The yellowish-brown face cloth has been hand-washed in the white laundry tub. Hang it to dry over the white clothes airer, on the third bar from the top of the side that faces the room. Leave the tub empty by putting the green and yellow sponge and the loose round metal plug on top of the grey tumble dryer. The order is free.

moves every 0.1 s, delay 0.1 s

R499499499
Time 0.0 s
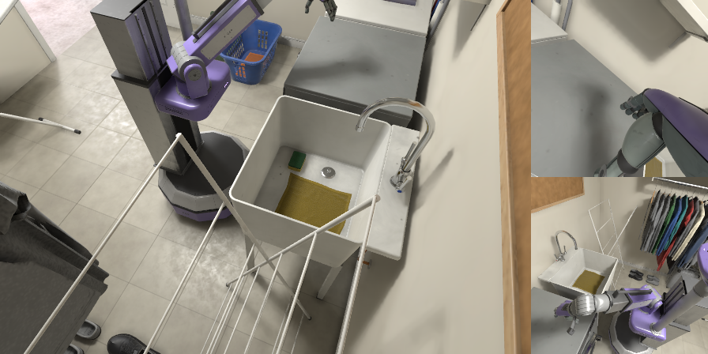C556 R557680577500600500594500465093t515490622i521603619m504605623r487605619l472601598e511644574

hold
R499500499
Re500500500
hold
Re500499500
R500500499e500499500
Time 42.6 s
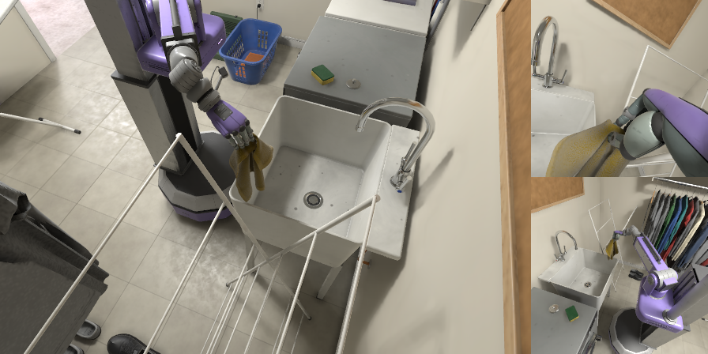C556 R489670396536593498564474428000t517538622i521554621m503549623r488548619l472550606e445635439

hold
hold
hold
hold
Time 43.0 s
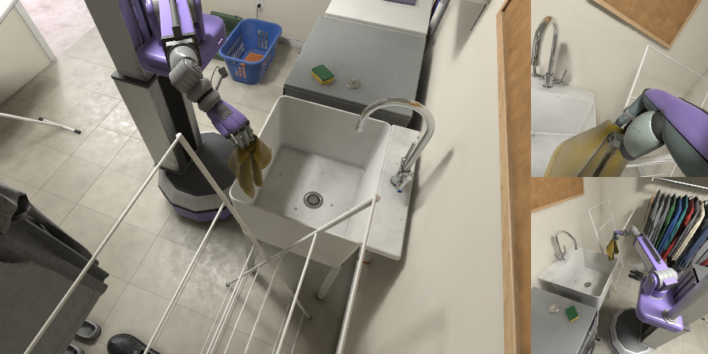C556 R489670396536593498564474428000t517538622i521554621m503549623r488548619l472550606e445635439

hold
hold
hold
hold
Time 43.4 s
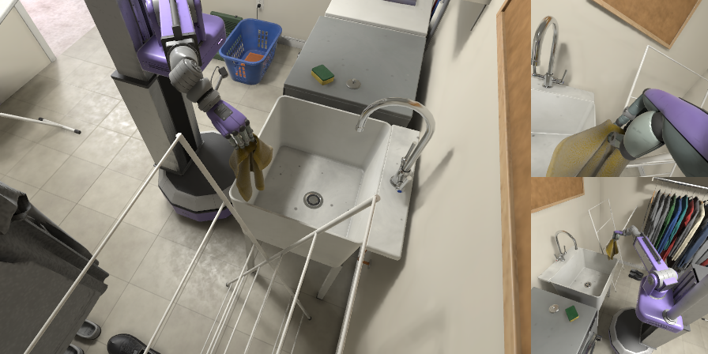C556 R489670396536593498564474428000t517538622i521554621m503549623r488548619l472550606e445635439

hold
hold
hold
hold
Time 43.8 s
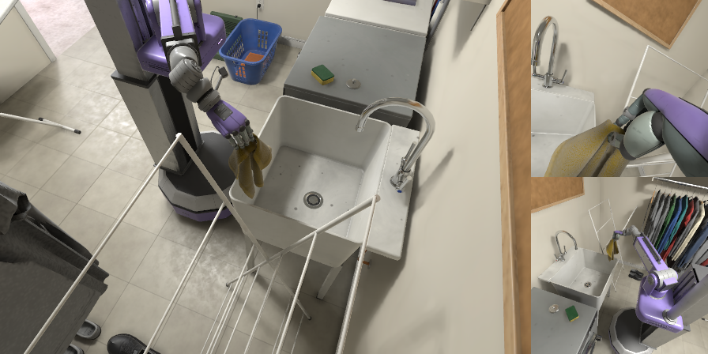C556 R489670396536593498564474428000t517538622i521554621m503549623r488548619l472550606e445635439

hold
hold
hold
hold
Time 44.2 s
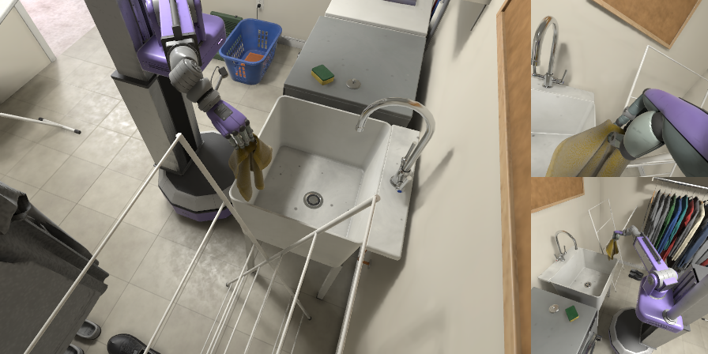C556 R489670396536593498564474428000t517538622i521554621m503549623r488548619l472550606e445635439

hold
hold
hold
hold
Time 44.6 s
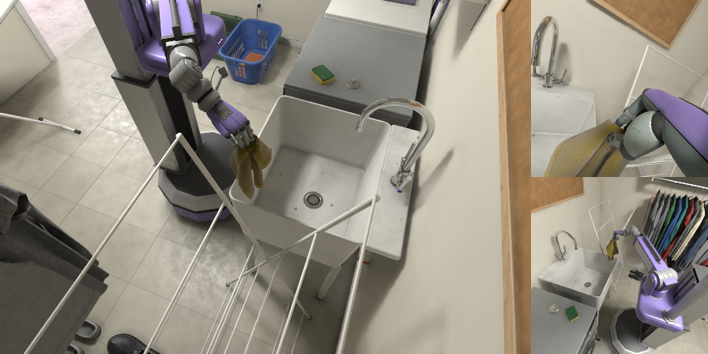C556 R489670396536593498564474428000t517538622i521554621m503549623r488548619l472550606e445635439

hold
hold
hold
hold
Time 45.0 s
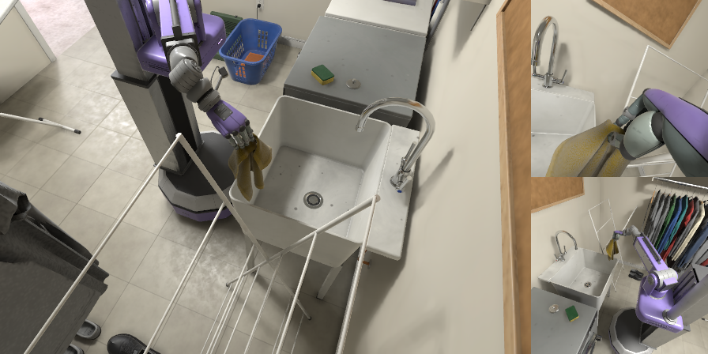C556 R489670396536593498564474428000t517538622i521554621m503549623r488548619l472550606e445635439

hold
hold
hold
hold
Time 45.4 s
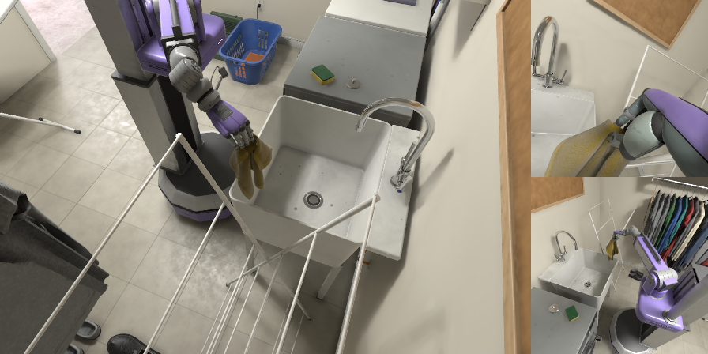C556 R489670396536593498564474428000t517538622i521554621m503549623r488548619l472550606e445635439

hold
hold
hold
hold
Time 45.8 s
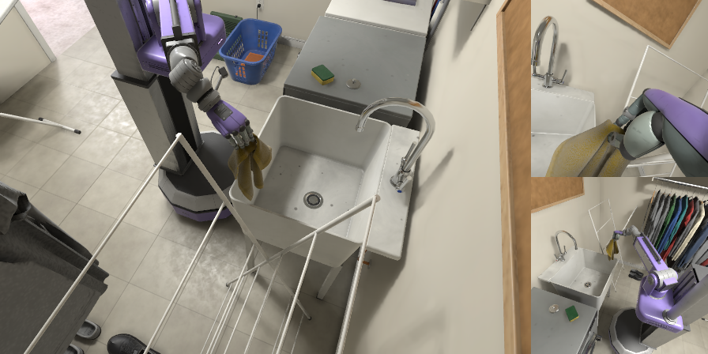C556 R489670396536593498564474428000t517538622i521554621m503549623r488548619l472550606e445635439

hold
hold
hold
hold
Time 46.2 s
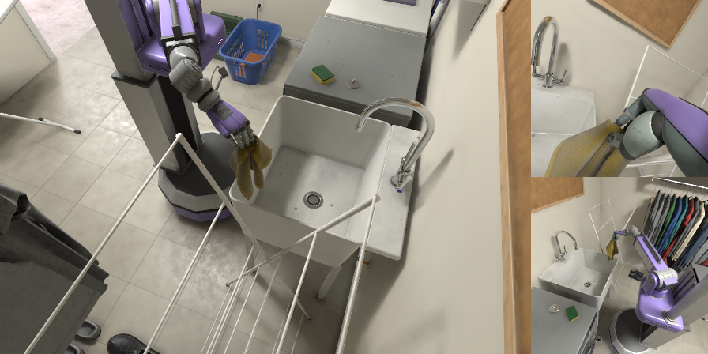C556 R489670396536593498564474428000t517538622i521554621m503549623r488548619l472550606e445635439

hold
hold
hold
hold
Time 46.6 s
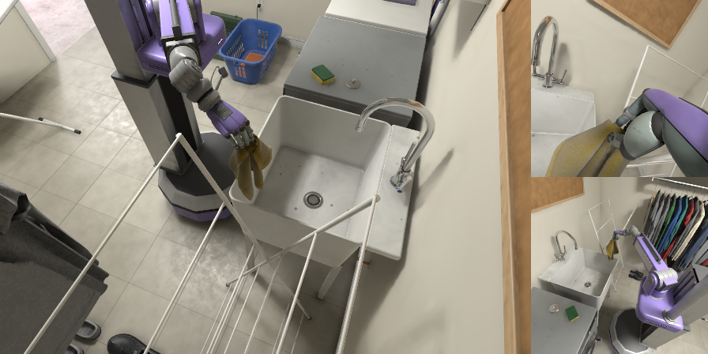C556 R489670396536593498564474428000t517538622i521554621m503549623r488548619l472550606e445635439

hold
hold
hold
hold
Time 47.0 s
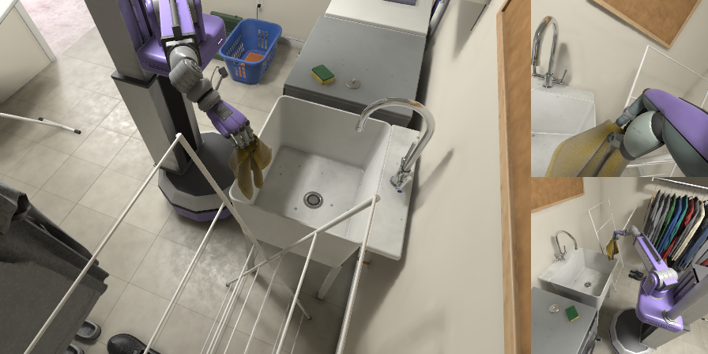C556 R489670396536593498564474428000t517538622i521554621m503549623r488548619l472550606e445635439

hold
hold
hold
hold
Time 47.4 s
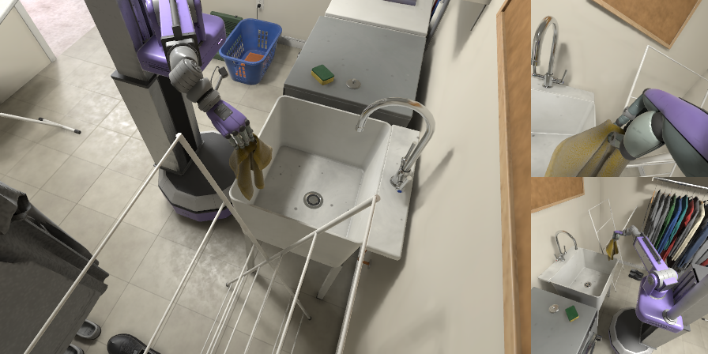C556 R489670396536593498564474428000t517538622i521554621m503549623r488548619l472550606e445635439

Re500500501
Re500501501
R500498500e500502499
Re500502499
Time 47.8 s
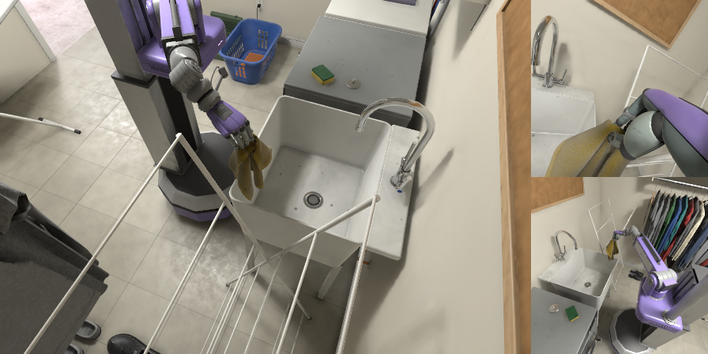C556 R489670396536593498564474428000t517538622i521554621m503549623r488548619l472550606e445636439

Re500503499
Re499503499
Re500504500
Re500504500
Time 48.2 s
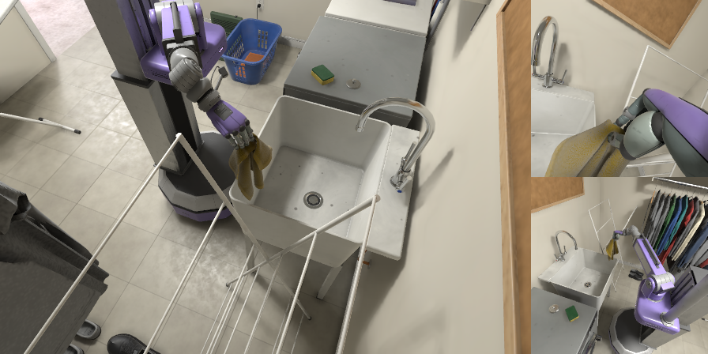C556 R489669396536593498564474428000t517538622i521554621m503549623r488548619l472550606e445637438

R500500501e500505500
Re500504499
Re499503499
R500500500e500503499
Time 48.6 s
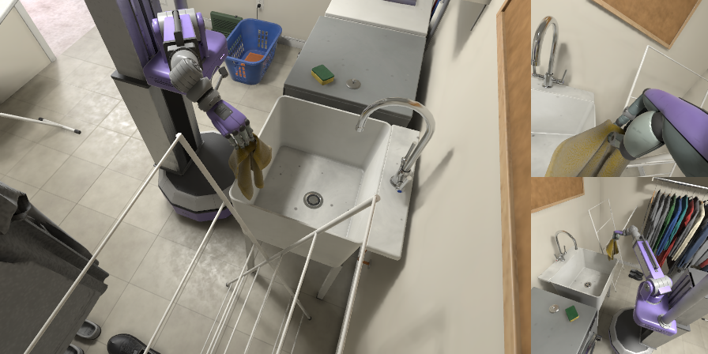C556 R489670396536593498564474428000t517538622i521554621m503549623r488548619l472550606e445638438

Re499503499
Re499502499
Re500501500
hold
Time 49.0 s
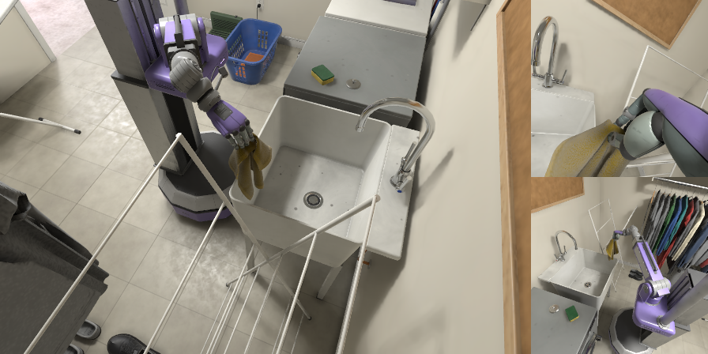C556 R489670396536593498564474428000t517538622i521554621m503549623r488548619l472550606e445639437

hold
hold
hold
hold
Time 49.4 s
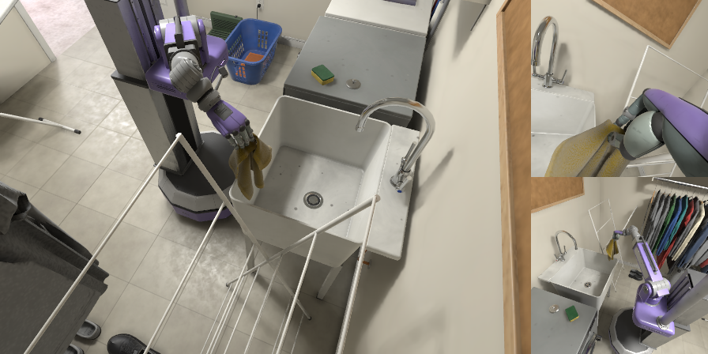C556 R489670396536593498564474428000t517538622i521554621m503549623r488548619l472550606e445640437

hold
hold
hold
R485494494495501496500
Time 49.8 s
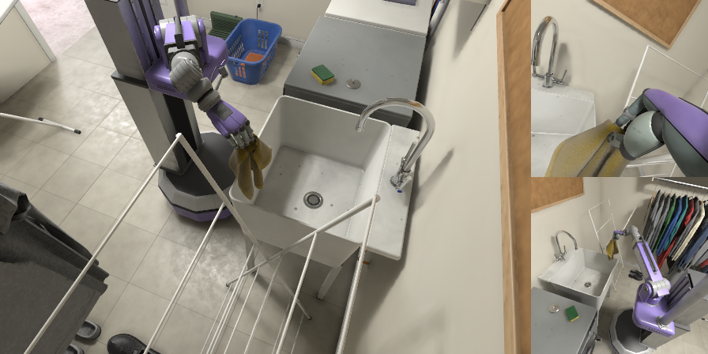C556 R489670396536593498564474428000t517538622i521554621m503549623r488548619l472550606e445640437

R469489486490502492500
R456489479487503489500
R451494475486503488500
R450502472485503489500
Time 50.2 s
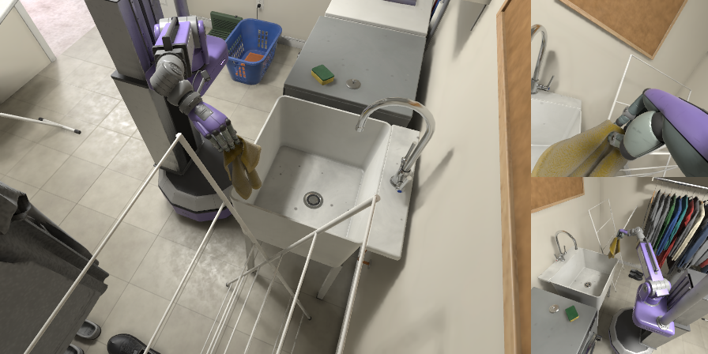C556 R477666390546588485558458430000t517539622i521554621m503549623r488548619l472550606e435642437

R450508469485504489500
R454517466486504490500
R459524464487504491500
R465530462488504493500
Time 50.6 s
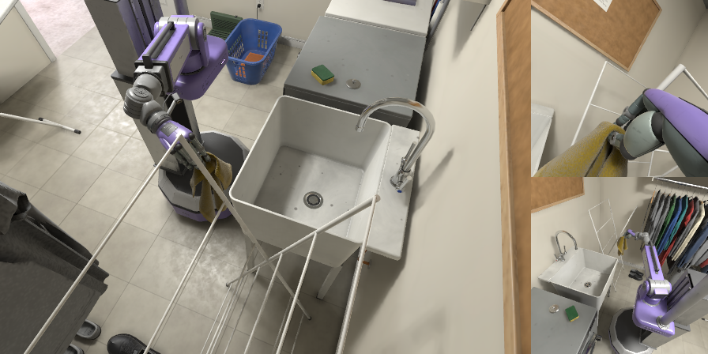C556 R459670376557575467547437439000t517539622i521555621m503549624r488548619l472550606e417653433

R468533461488504493500
R471534461489504493500
R473535461489504493500
R475537460489505493500
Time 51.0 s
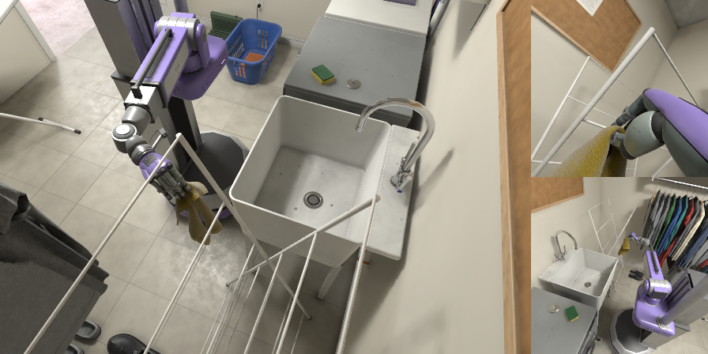C556 R446683359562562453537423448000t517539622i521555621m503549624r488548619l472550606e406671421

R477538460489505493500
R482538459489504493500
R488538459489504493500
R507534460493503492500
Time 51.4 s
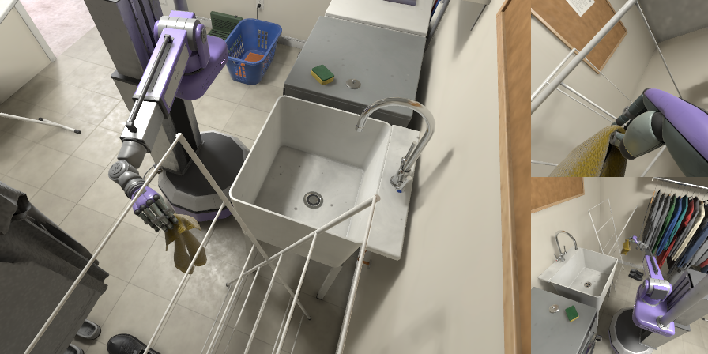C556 R438698342565548441526413458000t517540622i521555621m503550624r488548619l472550606e400692407

R527527463497501491500
R538519467500498488500
R538514472500496483500
R534510476500495480500
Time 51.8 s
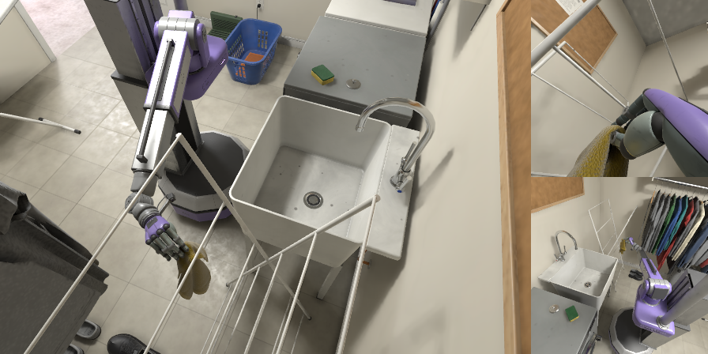C556 R448708327572535440512408462000t517540622i521556621m503550624r488548619l472550606e407709392

R531507480501495480500
R528503483501495480500
R525500486500496479500
R524498487500496479500
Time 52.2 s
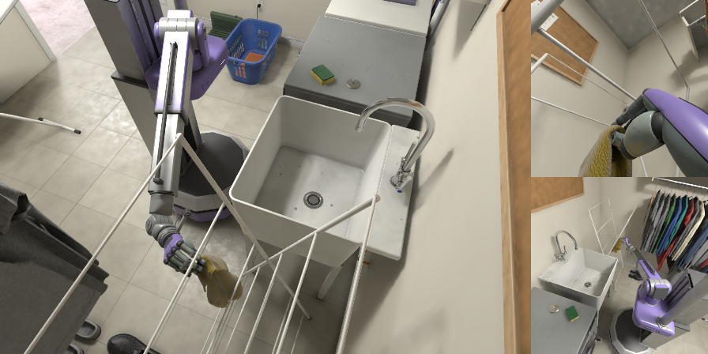C556 R460710320583514445489409461000t517540622i521556621m503550624r488548619l472550606e419721380

R523496488500495480500
R524495489500495480500
R526492489501494480500
R531486488503492481500
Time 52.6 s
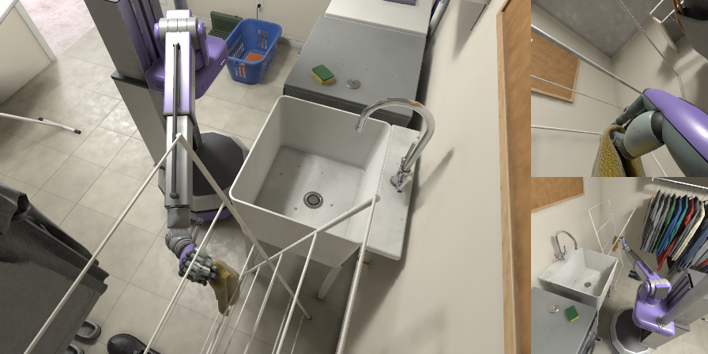C556 R470708315587490451467415459000t517540622i521556621m502550624r488548619l472550606e431729372

R536480487505490484500
R540474488507489488500
R539470487507490493500
R530467485505499500500
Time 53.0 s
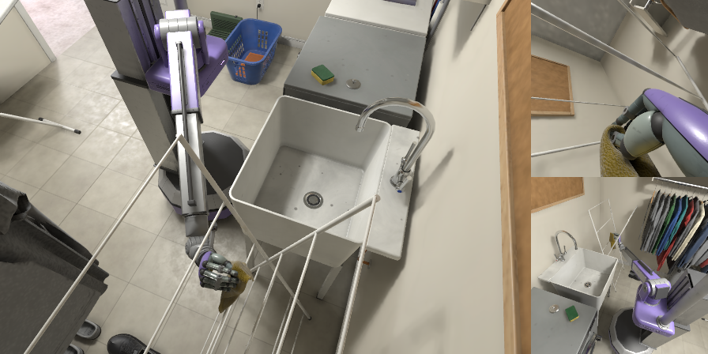C556 R485699310589476462457427447000t516540622i522556621m502550624r488548619l472550606e446728365

R521467483502508506500
R515470488498512507500
R513476496496510504500
R509485501496506501500
